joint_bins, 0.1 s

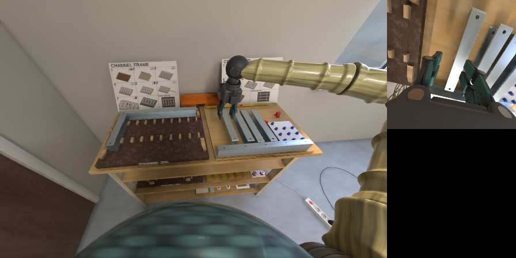R joints 111 49 77 115 104 86 -121, 654 -169 126, 0 1 -100, 9 -100 -1, 51. Torso joints 553. Base. Head 0 46. Camera 131 -1 553, 70 0 -72, 0 -100 0

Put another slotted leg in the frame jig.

127 130 127 128 127 127 126 115 128 128 128 128 128 128
